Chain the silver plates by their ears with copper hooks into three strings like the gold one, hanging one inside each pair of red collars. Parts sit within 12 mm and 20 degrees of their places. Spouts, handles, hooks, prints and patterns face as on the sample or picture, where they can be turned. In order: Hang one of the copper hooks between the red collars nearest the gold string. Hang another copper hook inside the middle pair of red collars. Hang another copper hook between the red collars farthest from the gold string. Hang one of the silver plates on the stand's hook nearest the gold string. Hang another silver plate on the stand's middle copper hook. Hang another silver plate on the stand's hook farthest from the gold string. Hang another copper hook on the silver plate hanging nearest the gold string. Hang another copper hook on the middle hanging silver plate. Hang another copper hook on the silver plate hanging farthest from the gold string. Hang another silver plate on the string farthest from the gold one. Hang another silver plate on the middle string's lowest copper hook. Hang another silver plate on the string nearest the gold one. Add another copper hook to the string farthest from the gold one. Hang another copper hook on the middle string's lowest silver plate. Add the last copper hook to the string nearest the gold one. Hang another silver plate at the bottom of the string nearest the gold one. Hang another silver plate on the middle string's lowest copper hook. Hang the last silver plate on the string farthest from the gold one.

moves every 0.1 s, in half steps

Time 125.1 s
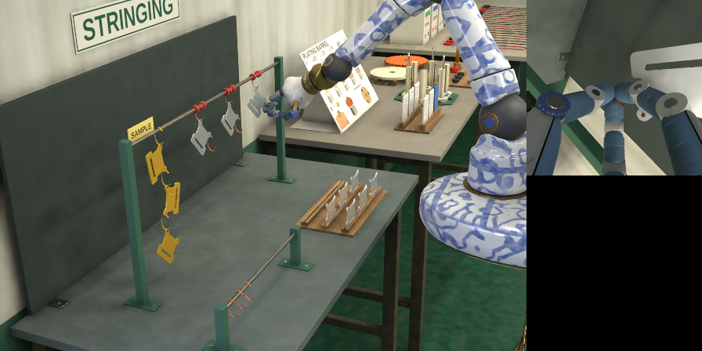C522 R497649732430555546453417528000t500492646i507504647m493504647e601563684

R503500498i497498498
hold
hold
hold
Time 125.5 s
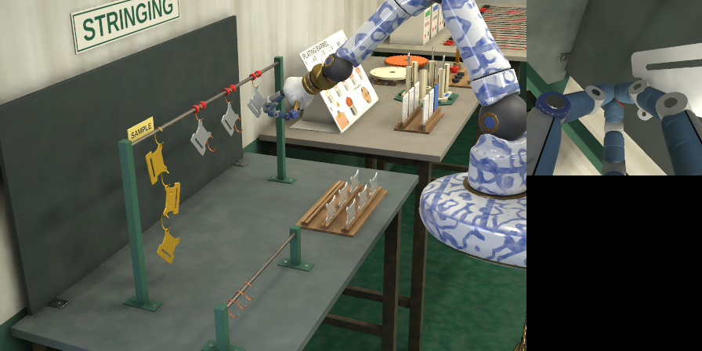C522 R497649731430555546452417528000t500492646i507504646m493503647e601563683

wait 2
R503498498
R505498497
R505500497
R505500497
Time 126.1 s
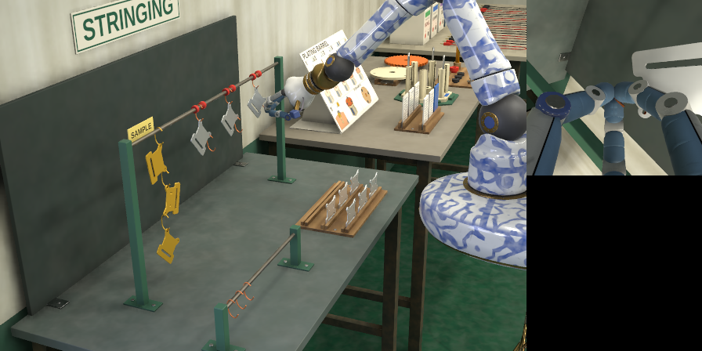C522 R498649731430555546453417528000t500492646i507504646m493503647e602562683

R505500497
R505500497
R503500498
hold
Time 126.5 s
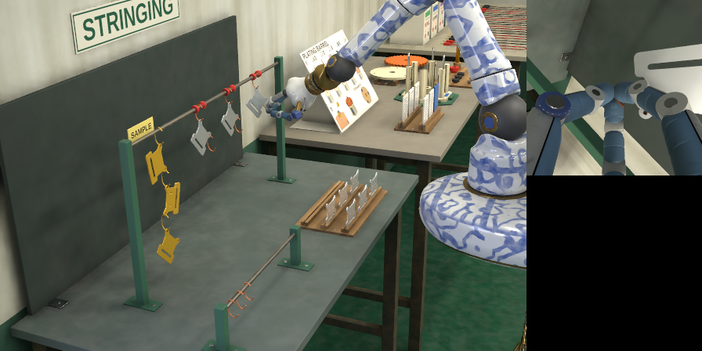C522 R499649730430555546453417528000t500492646i507504646m493503647e602562683

hold
hold
hold
R497500499
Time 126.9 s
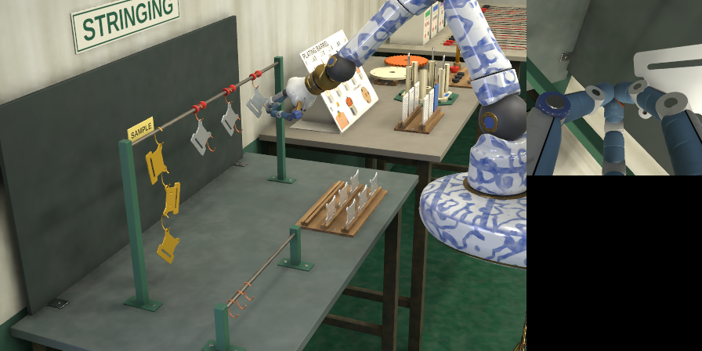C522 R499649730430555546452417528000t500492646i507504646m493503647e602562683

R499500498
R502500496
hold
hold
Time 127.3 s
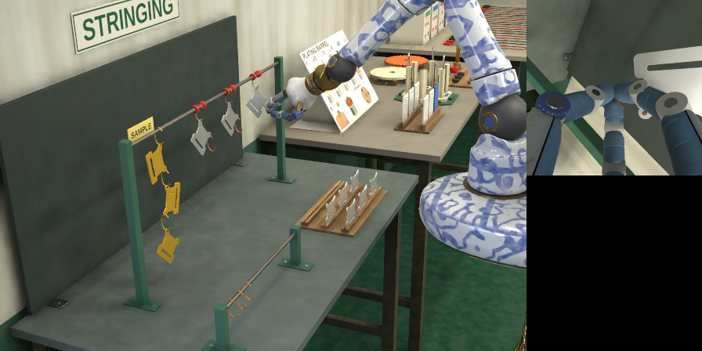C522 R499649730430555546452417528000t500492646i507504646m493503647e603562683

hold
hold
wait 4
R502508503513496511500
R500514504527492524500
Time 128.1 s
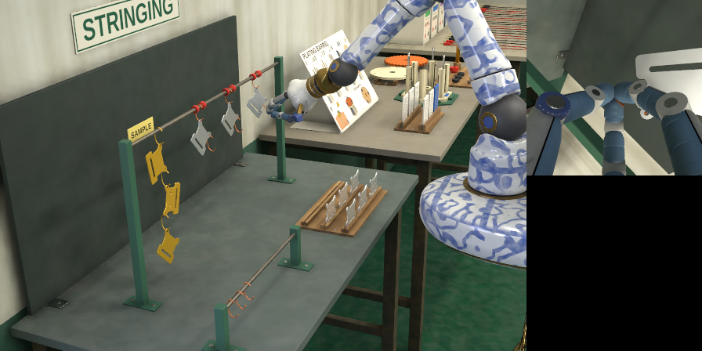C522 R499650730427549548456413522000t500492646i507504646m493503647e603563685

R496514505529494532500
R491512500525496536500
R493512499523498537500
R494510501520498535500i498500499
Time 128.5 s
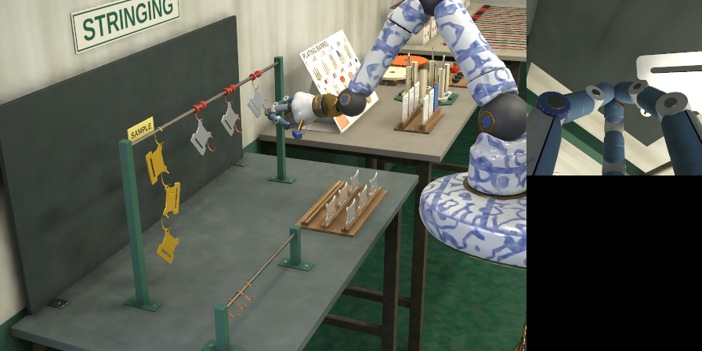C522 R498652731418521553478403505000t500492646i507504646m493503647e600573698

R496506500513500523500t500501500i499500500m501500500
R497504499506500510500t500499500i501500500m499500500
Rt500498500i501500500m499501500
Rt500497500i502501500m498501500
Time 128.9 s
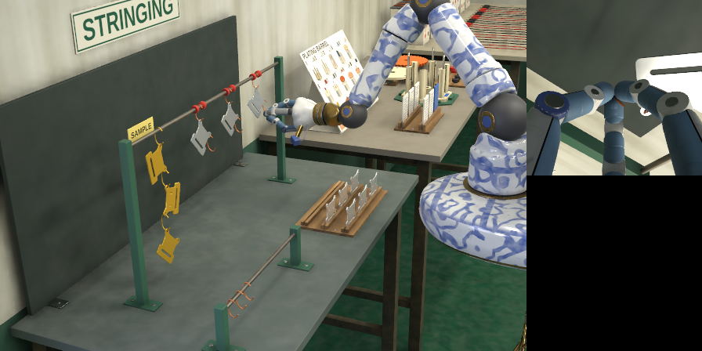C522 R497652731417513554485401501003t500490647i509504647m492504647e597578703

Rt500497500i502502500m498502500
Rt500495500i505503500m494503500
Rm495503500
Ri503502500
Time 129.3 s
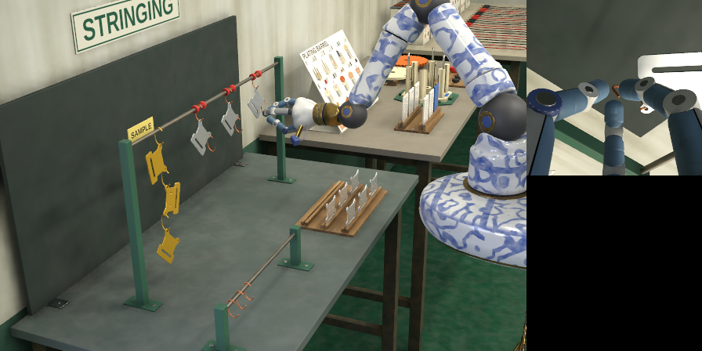C522 R497652731417513554485401501013t500485647i513507647m488507647e597578703

hold
hold
hold
hold
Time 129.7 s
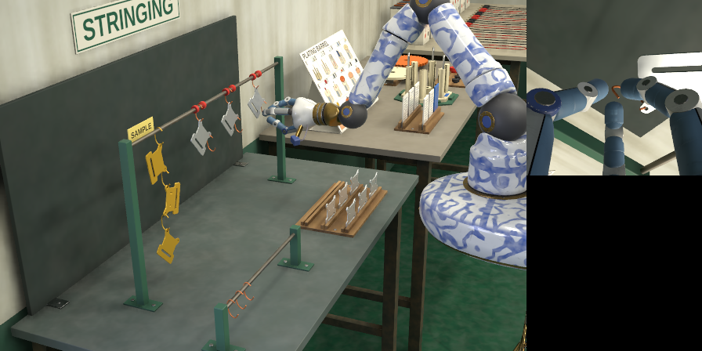C522 R497652731417513554485401501015t500485647i513508647m487507647e597578703

R520498491e513494502
R542498481
R560496473
R562496472
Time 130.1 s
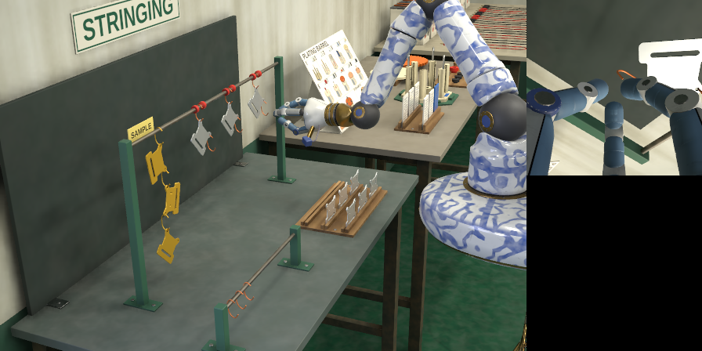C522 R506652727417513553485401501015t500485647i513508647m487507647e601575702

R542498481
hold
hold
hold
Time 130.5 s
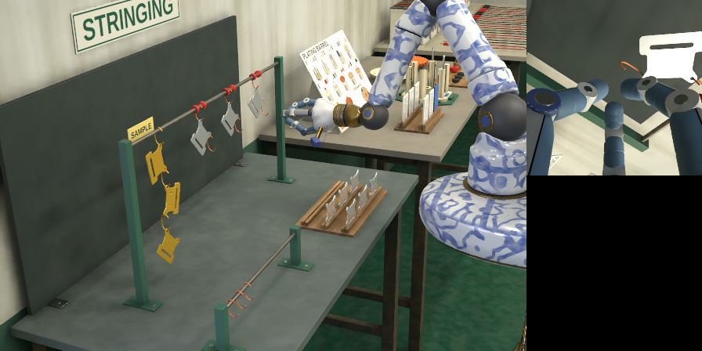C522 R510652726417513554485401501015t500485647i513508647m487507647e603573701

hold
B500505500
B500514500
R498498497 B500525500
B500535500
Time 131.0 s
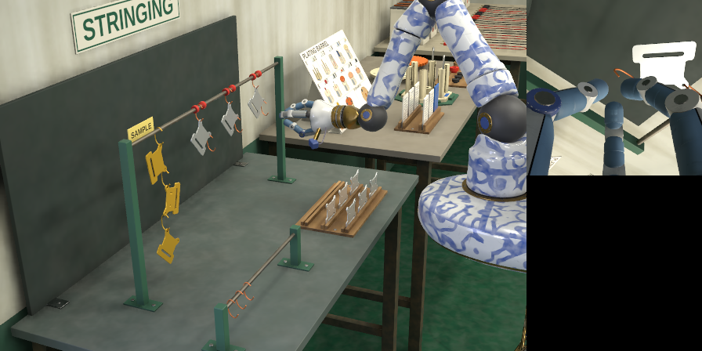C522 R508652721417513553485401501015t500485647i513508647m487507647e600573696

B499543500
B499549499
B500553499
B500554499
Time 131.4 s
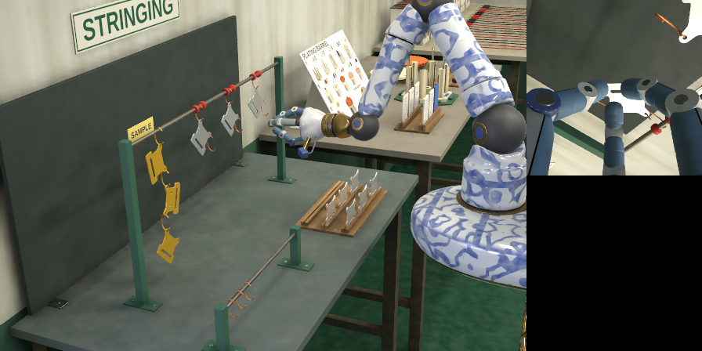C522 R500652703417513554485401501015t500485647i513508647m487507647e593573678

B500554500
B499552500
B500547500
B500540500
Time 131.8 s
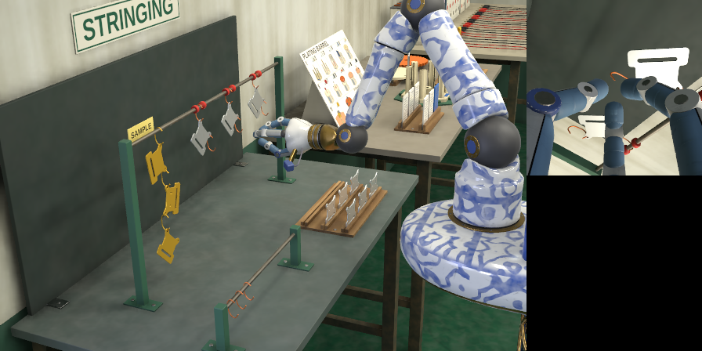C522 R491652683417513554485401501015t500485647i513508647m487507647e584573659

B500532500
B499522500
B500512500
hold
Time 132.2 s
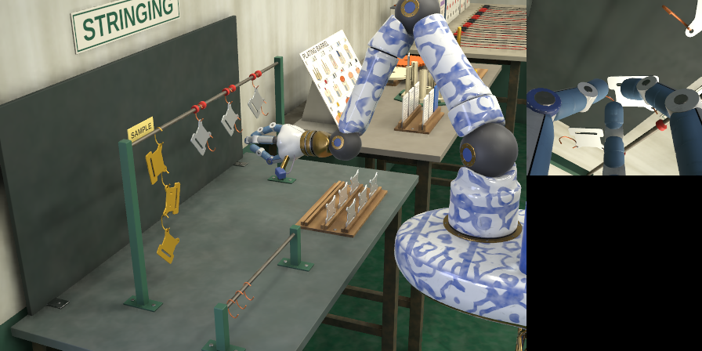C522 R487652674417513554485401501015t500485647i513508647m487507647e579573649

hold
hold
hold
hold
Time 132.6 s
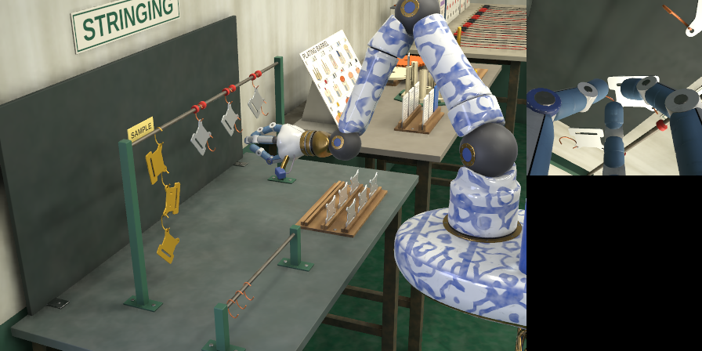C522 R487652675417513554485401501015t500485647i513508647m487507647e579573650

R506506503495490480500t500497500i503502500m498502500
R513512506493482460500
R518512508493474451500t500497500
R520514507495470450500
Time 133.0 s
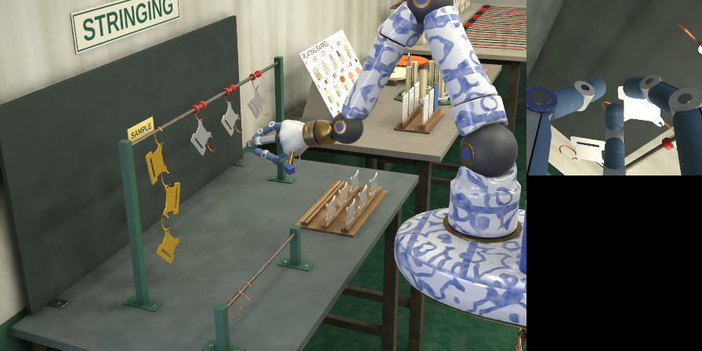C522 R488654675416533544464407501020t500482647i516509647m485509647e586566643

R525516507497466451500m499500500
R528518505500462452500
R532520507504458454500
R534520508508454454500
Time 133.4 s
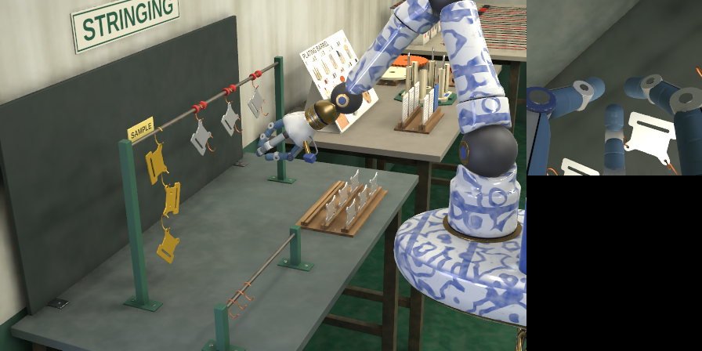C522 R494659676424560523436424487021t500482647i516509647m484509647e596563642

R537520509512452456500
R539520508516450459500e558546566
R542520506520448459500e538540550
R542522501522448458500e517530534
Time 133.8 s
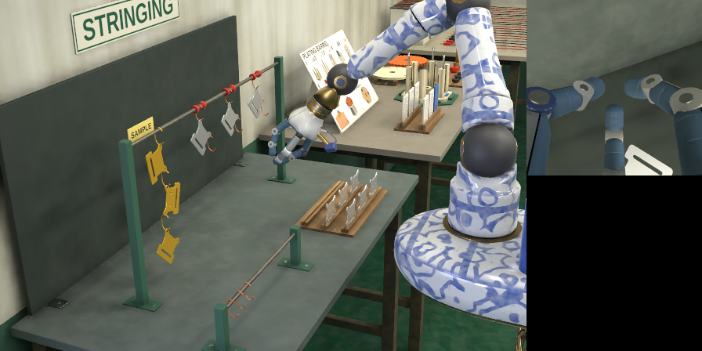C522 R503663677440580508426450455021t500481647i516509647m484509647e608571654

R543524503525448458500e499518519
R545526502527450459500e485506506
R544528500529450458500
R544528500531452457500
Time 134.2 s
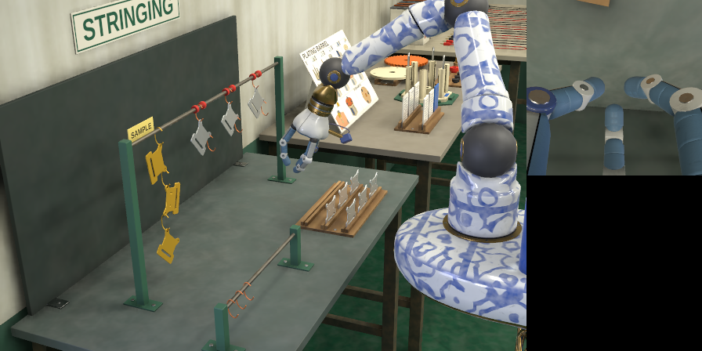C522 R513669678464593507438482423021t500481647i516509647m484509647e606573657

R541530500533454456500
R540530498533456456500
R538530499532458454500
R537532500532460454500
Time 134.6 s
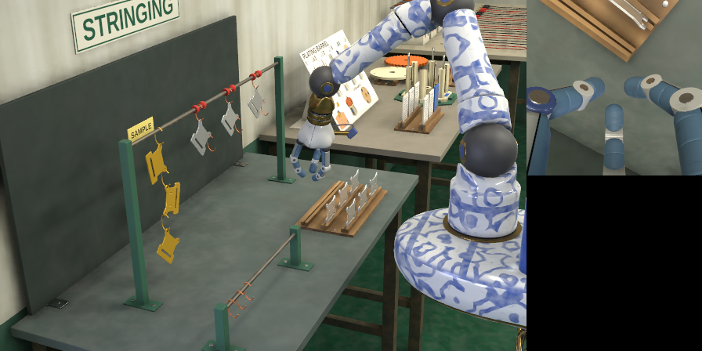C522 R523675679489597522466517408021t500481647i516509647m484509647e597571653

R534534499529462454500
R533536497528464452500
R530538499523468452500
R522542499521474456500
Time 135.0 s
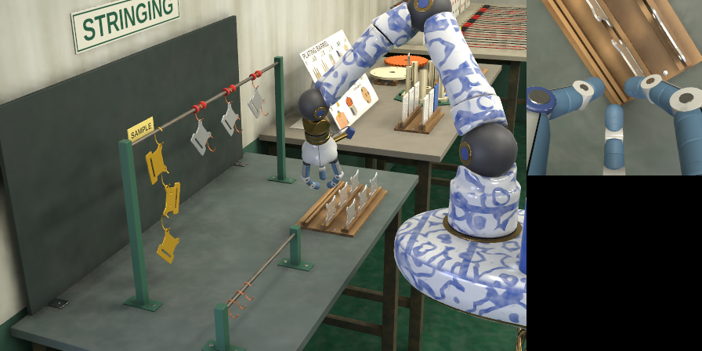C522 R530682679513591540500541409021t500481647i516509647m484509647e584573652

R515548498514482469500e444540515
R508550498507490484500
R506534499503496494500
R502514499
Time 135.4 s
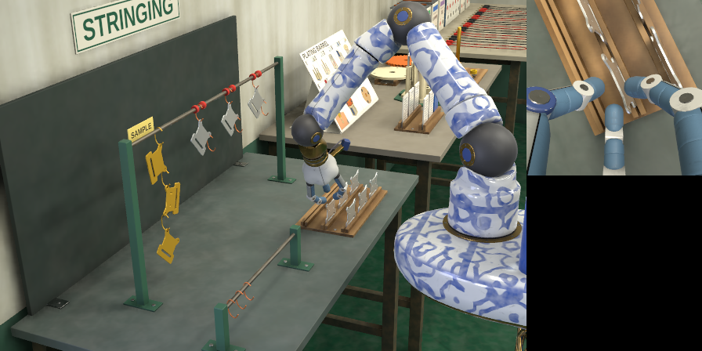C522 R533691680522585548514546412021t500481647i516509647m484509647e576580655

hold
hold
R500516500499502503500
R498532501
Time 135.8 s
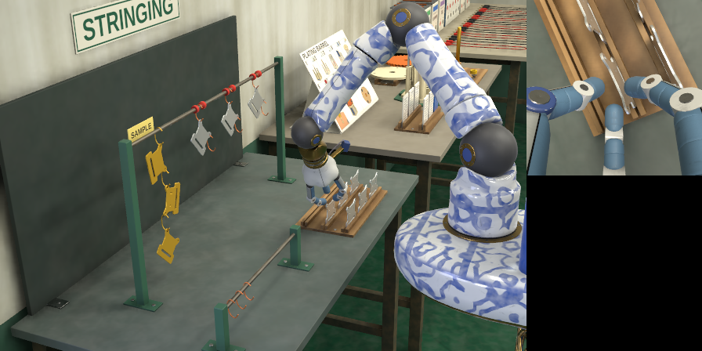C522 R533693680522585548514546412021t500481647i516509647m484509647e575581655

R498538501501502502500
R497534499t500502500i498499500m502499500
R499526498t500504499i495497498m505497498
R500518500t500502500i498499500m501499500
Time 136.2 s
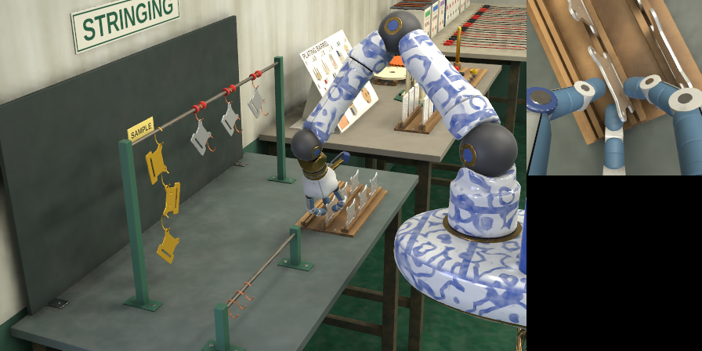C522 R532700680522585548513546412018t500483646i515509646m486508647e572586657

R500508500
R500502500
hold
Rt500505500i496498500m505498500
hold
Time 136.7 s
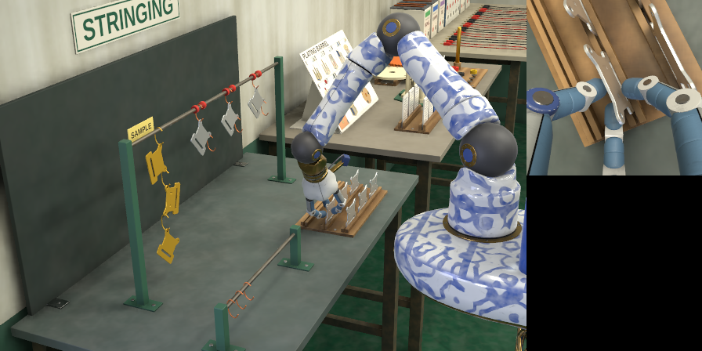C522 R532701680522585548513546412015t500485647i514508647m486508647e571586658

Rt500505500i496497500m505497500
Rt500505500i496497500m505497500
Rt500505500i496497500m505497500
Rt500505500i499500500m505497500
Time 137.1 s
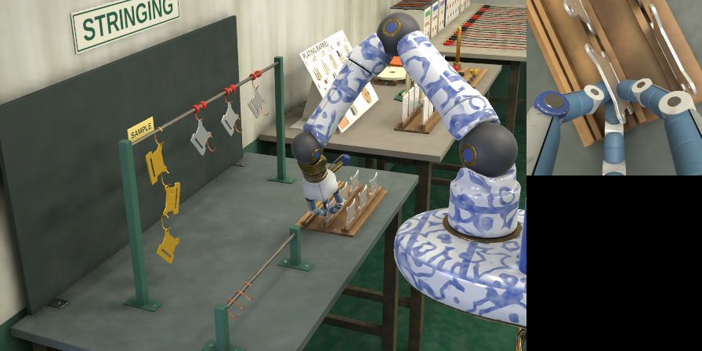C522 R532701680522585548513546412004t500491647i510506647m492504647e571586658

Rt500502498i495497497m504498497
Rt500507496i488494493m510495493
Rt500511493i483490489m515492489
Rt500512493i483490488m516492489
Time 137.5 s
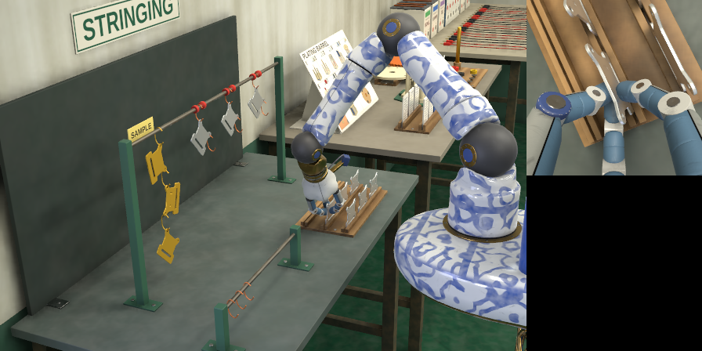C522 R532701680522585548513546412000t500493646i509505647m494503646e571586658

R500494500i483490489
R500482500m515492490
R500464500e519478494
R500446500
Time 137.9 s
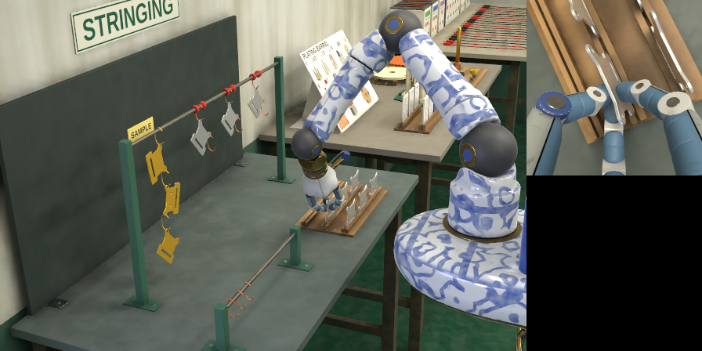C522 R532698680522585548513546412000t500493646i508505646m494503646e573584657

R501430502
R500416500
R500428500
R500462500
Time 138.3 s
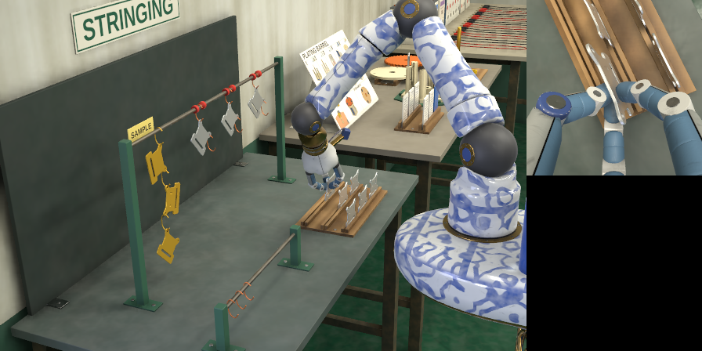C522 R532682680522585548513546412000t500493646i508505646m494503646e579575651

R501490502
hold
hold
R491490521512488484500e480514505
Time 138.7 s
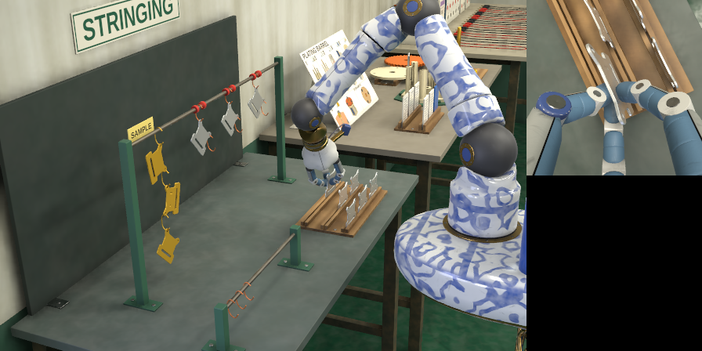C522 R532681680522585548513546412000t500493646i508505646m494503646e580574650

R481482543524474470500
R477478552531468462500
R480476553532468459500
R479474551534470458500
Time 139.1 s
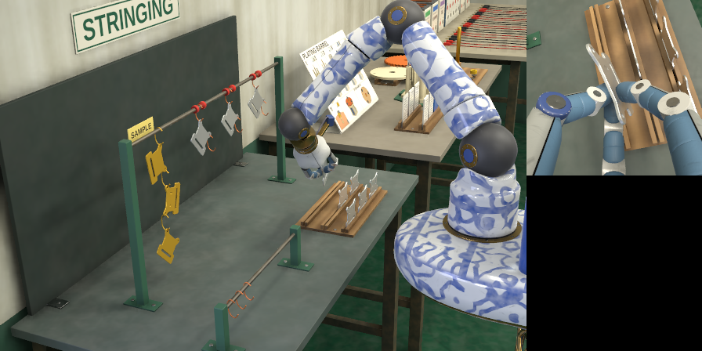C522 R529676690530568567541554427000t500493646i508505646m494503646e570579650

R479474551533470456500
R479472549533472456500
R481470548532474454500e459532496
R480470546532474454500
